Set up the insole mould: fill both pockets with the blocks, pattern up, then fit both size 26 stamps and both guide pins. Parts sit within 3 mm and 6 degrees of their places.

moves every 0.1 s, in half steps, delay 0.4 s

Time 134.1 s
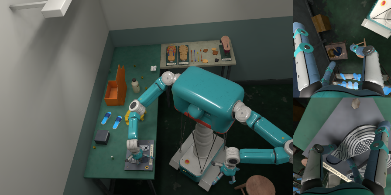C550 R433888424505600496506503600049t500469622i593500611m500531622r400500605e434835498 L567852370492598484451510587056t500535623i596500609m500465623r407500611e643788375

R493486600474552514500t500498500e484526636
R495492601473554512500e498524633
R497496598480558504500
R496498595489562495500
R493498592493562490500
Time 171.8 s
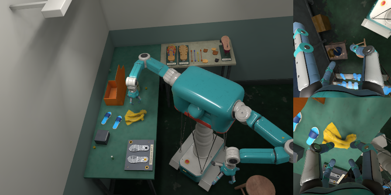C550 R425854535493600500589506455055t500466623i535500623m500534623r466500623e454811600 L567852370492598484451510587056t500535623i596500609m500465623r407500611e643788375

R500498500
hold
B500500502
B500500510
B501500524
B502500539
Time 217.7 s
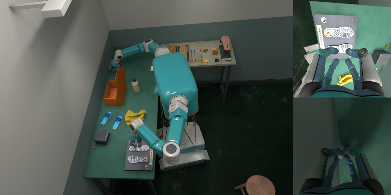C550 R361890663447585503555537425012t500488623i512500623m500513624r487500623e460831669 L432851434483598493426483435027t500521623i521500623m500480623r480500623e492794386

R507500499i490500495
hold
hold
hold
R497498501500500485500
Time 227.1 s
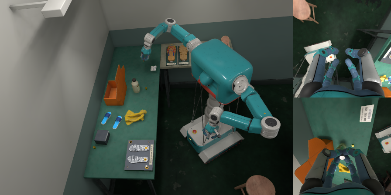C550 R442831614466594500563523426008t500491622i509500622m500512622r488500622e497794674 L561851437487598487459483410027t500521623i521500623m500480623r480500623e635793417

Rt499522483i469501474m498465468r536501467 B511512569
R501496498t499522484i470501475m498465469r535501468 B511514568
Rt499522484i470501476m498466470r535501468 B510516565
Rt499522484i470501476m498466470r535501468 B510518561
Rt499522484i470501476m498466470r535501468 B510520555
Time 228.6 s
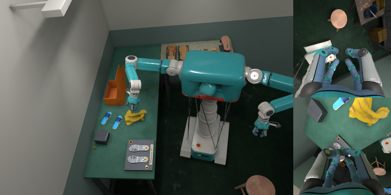C550 R428831490475594478596523487008t500491622i510500622m500512622r489500622e428794570 L634851438499598482529483406027t500521623i521500623m500480623r480500623e703793473

Rt499521484i470502476m497466469r535501468
Rt499521485i471502477m497466470r535501469
Rt499521485i471502477m497466470r534501469
Rt499521485i470502477m497465470r535501468
Rt499521485i471502477m497466470r535501468
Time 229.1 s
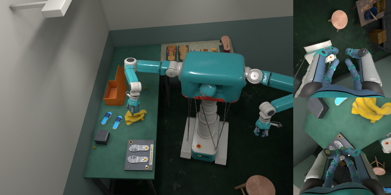C550 R428831487475594477597523488008t500491622i510500622m500512622r489500622e427794569 L635851438499598481530483406027t500521623i521500623m500480623r480500623e703793473

Rt499521485i471502477m497466470r535501468
Rt499521485i471502477m497466470r535501469
Rt499521485i471502477m497466470r535501468
R499502497t499521485i471502477m497466470r535501468 B500500500
R493516486501500498500t499521485i471502477m497466469r535501468
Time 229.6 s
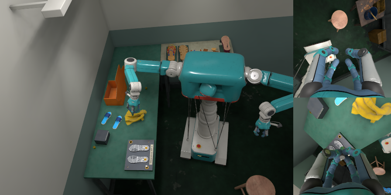C550 R428831487475594477597523488008t500491622i510500622m500512622r489500622e427794569 L635851438499598482530483406027t500521623i521500623m500480623r480500623e703793473

R481536469504500495500t499521485i471502477m497466469r535502468e495508473
R478550457505498494500t499521485i471502477m497466469r535502468e488548444 L507496508500498500500
R476562447506496492500t499521485i471502477m497466469r535502468 L510494511
R469576442509498489500t499521485i471502477m497466469r535502468 L502498501
R466580445512498488500t499521485i471502477m497466469r535502468 L497500497
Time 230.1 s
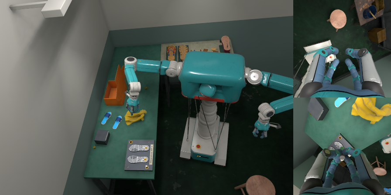C550 R425835485476595479597522487008t500491622i510500622m500512622r489500622e427794567 L633852435499598482529483406027t500521623i521500623m500480623r480500623e702793471

R468580450513498486500t499521485i471502477m497466469r535502468
R472582456514498484500t499521485i471502477m497466469r535502468 L499496502500502500500
R474586461514498484500t499521485i471502477m497466469r535502468 L498496499
R477586468512498488500t499521485i471502477m497466469r535502468
R486576478509500491500t499521485i471502477m497466469r535502468
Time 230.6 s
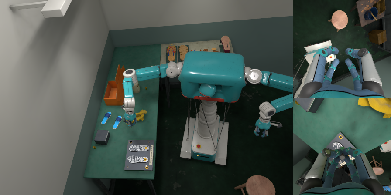C550 R418857469488599488599511493008t500491622i510500622m500512622r489500622e426813547 L635851438499598482531483407027t500521623i521500623m500480623r480500623e703793474

R492560490505500494500t499521485i471502477m497466469r535502468
R495542496503500497500t499521485i471502477m497466469r535502468
R498524499t499521485i471502477m497466469r535502467
R500510500500500500500t499521485i471502477m497466469r535502467
Rt499521485i471502477m497465469r535502468
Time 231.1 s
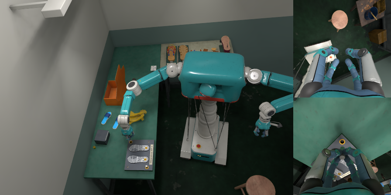C550 R414878461499600499600501495008t500491622i510500622m500512622r489500622e431824532 L635851438499598482530483406027t500521623i521500623m500480623r480500623e703793474

Rt499521485i471502477m497465469r535502468
Rt499521485i471502478m497465469r535502468
Rt499521485i471502478m497465469r535502468
Rt499521485i471502478m497465469r535502468
Rt499521485i471502478m497466469r535502468
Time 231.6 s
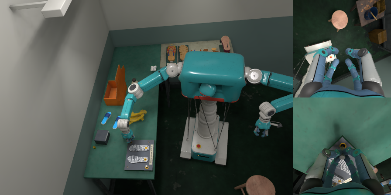C550 R414883461500600500600500495008t500491622i510500622m500512622r489500622e432826531 L635851438499598482530483406027t500521623i521500623m500480623r480500623e703793474

Rt499521485i471502478m497466469r535502468
Rt499521485i471502478m497466469r535502468
Rt499521485i471502478m497465469r535502468
R498498504t499521485i471502478m497465469r535502468
R497498505t499521485i471502478m497465469r535502468
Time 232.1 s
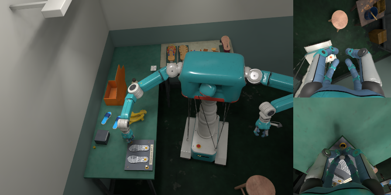C550 R414883461500600500600500495008t500491622i510500622m500512622r489500622e432826531 L635851438499598482530483406027t500521623i521500623m500480623r480500623e703793474

R497498507t499521485i471502478m497466469r535502468
R498498508t499521485i471502478m497466469r535502468
R499500506t499521485i471502478m497466469r535502468
R499504502t499521485i471502478m497465469r535502467
R501508498t499521485i471502478m497465469r535502467
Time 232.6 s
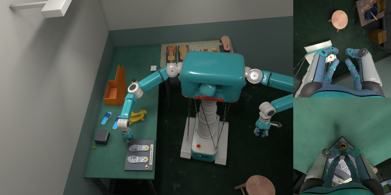C550 R413883461500600500600500495008t500491622i510500622m500512622r489500622e432825531 L635851438499598482530483406027t500521623i521500623m500480623r480500623e703793474

R503510497t499521485i471502478m497465469r535502468
R503508497t499521485i472502478m497465469r535502468
R503508499t499521485i472502478m497465469r535502468
R502508501t499521485i472502478m497465469r535502467
R501510503t499521485i472502478m497465469r535502467
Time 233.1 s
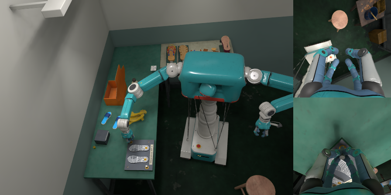C550 R413885462500600500600500495008t500491622i510500622m500512622r489500622e432826531 L635851438499598482530483406027t500521623i521500623m500480623r480500623e703793474

R501512503t499521485i471502478m497465468r535502467
Rt499521485i471502478m497465468r535502467
Rt499521485i471502478m497465468r535502467
Rt499521485i471502478m497465468r535502467 L498498499
Rt499521485i471502478m497465468r535502467
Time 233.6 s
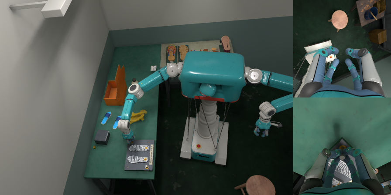C550 R413886461500600500600500495008t500491622i510500622m500512622r489500622e433827531 L635851438499598482530483406027t500521623i521500623m500480623r480500623e703793474

R501510503t499521485i471502478m497465468r535502467
R501516503t499521485i471502478m497465468r535502467
R501518503t499521485i471502478m497465468r535502467
R501516503t499521485i471502478m497465468r535502467
R501514503t499521485i471502478m497465468r535502467
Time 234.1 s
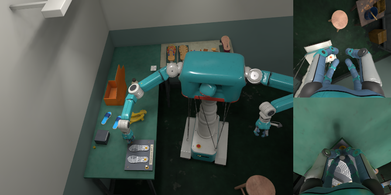C550 R413887461500600499600500495008t500491622i510500622m500512622r489500622e433827531 L635851438499598482531483406027t500521623i521500623m500480623r480500623e703793473

Rt499521485i471502478m497465468r536502467
Rt499521485i471502478m497465468r536502467
R501512503t499521485i471502478m497465468r536502467
R501518503t499521485i471502478m497465468r535502467
R501522503t499521485i471502478m497465468r535502467
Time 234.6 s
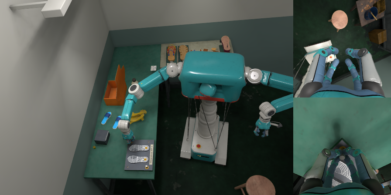C550 R413888461500600499600500495008t500491622i510500622m500512622r489500622e433828531 L635851438499598482530483406027t500521623i521500623m500480623r480500623e703793473

R501522503t499521485i471502478m497465468r535502467
R501522503t499521485i471502478m497465468r536502467
R501524503t499521485i471502478m497465468r536502467
R501522503t499521485i471502478m497465468r536502467
R501522503t499521485i471502478m497465468r535502467
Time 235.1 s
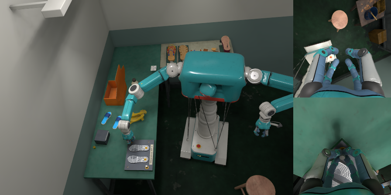C550 R413889461500600499600500495008t500491622i510500622m500512622r489500622e433828531 L635851438499598482530483406027t500521623i521500623m500480623r480500623e703793473

Rt500524481i467500470m500466471r534500470
hold
Ri466500469m500465470r535500469
Rt500525480i466500469m500464469r536500468
hold
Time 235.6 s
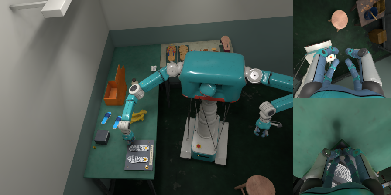C550 R413890462500600499600500495007t500491622i510500622m500512622r489500622e433829531 L635851438499598482531483406027t500521623i521500623m500480623r480500623e703793473

R501518503t500516489i477500483m500475484r525500483
R501508503t500503498i495500498m500495498r505500498
R501500503500500500500t500499500i501500500m500501500r499500500
R499500502t500498500i502500500m500502500r498500500
R499500502t500497500i503500500m500503500r497500500
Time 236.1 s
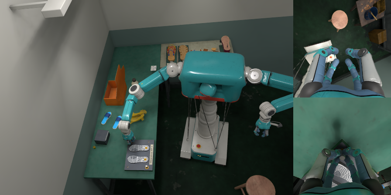C550 R413890462500600499600500495008t500491621i509500621m500512622r488500622e433829531 L635851438499598482530483406027t500521623i521500623m500480623r480500623e703793473

Rt500493500i506500500m500505500r495500500
R502496501t500484501i517500501m500516500r485500500
R502488501t500477501i523500501m500523500r478500500
R501474503499500502500t500473501i528500501m500527501r473500501
R501454503496500505500t500477500i524500500m500522500r477500500
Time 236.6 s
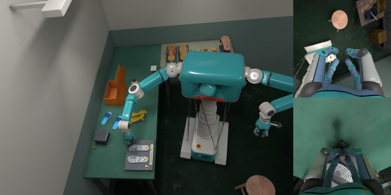C550 R413890462500600499600500495015t500488622i513500622m500516622r485500623e433829532 L635851438499598482530483406027t500521623i521500623m500480623r480500623e703793473

R505438503489500510500i516500500
R515422507478500519500e479476554
R525420512474500523500m500503500
R535434514477500520500
R538454513482500516500
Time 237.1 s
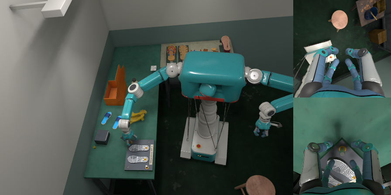C550 R414881462496600495600504495080t500453623i546500623m500547623r454500623e431825535 L635851438499598482530483406027t500521623i521500623m500480623r480500623e703793473

R533474511489500510500
R521486507494500504500
R509494504497500501500
hold
hold
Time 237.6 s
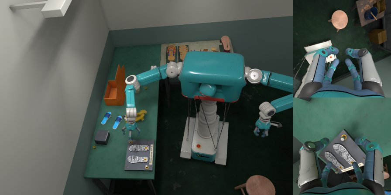C550 R421867464480595477598519492085t500451623i549500623m500549623r451500623e427819549 L635851438499598482530483406027t500521623i521500623m500480623r480500623e703793473

R500498500
hold
hold
hold
hold
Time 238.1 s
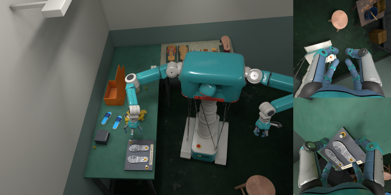C550 R423866465478594475598520492085t500451623i549500623m500549623r451500623e427818550 L635851438499598482530483406027t500521623i521500623m500480623r480500623e703793473

hold
hold
hold
hold
hold
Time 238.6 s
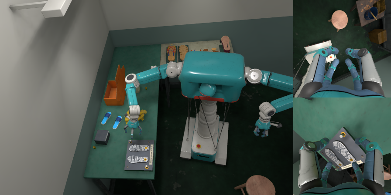C550 R423866464479594475598520492085t500451623i549500623m500549623r451500623e427818550 L635851438499598482530483406027t500521623i521500623m500480623r480500623e703793473

hold
hold
hold
hold
hold
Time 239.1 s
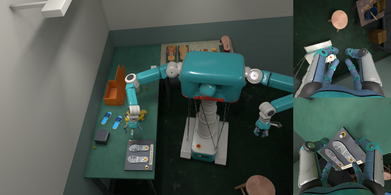C550 R423866464479594475598520492085t500451623i549500623m500549623r451500623e427818550 L635851438499598482530483406027t500521623i521500623m500480623r480500623e703793473

hold
hold
hold
hold
hold
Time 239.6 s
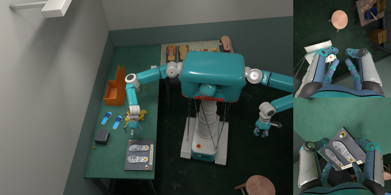C550 R423866464479594475598520492085t500451623i549500623m500549623r451500623e427818550 L635851438499598482530483406027t500521623i521500623m500480623r480500623e703793473

done
